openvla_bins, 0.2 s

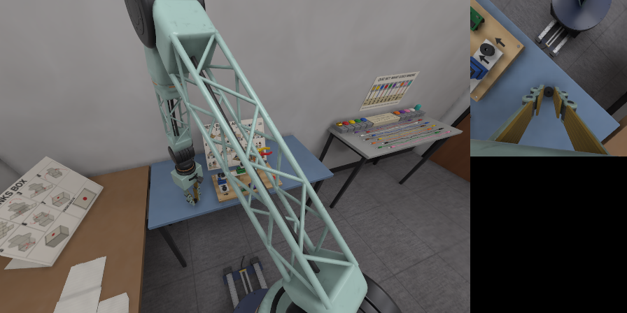R -224 234 927, 0 75 66, -60 53 -60, 26. Base. Camera 826, 0 -75 -66

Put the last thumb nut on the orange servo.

145 108 122 129 115 117 0 128 128 128
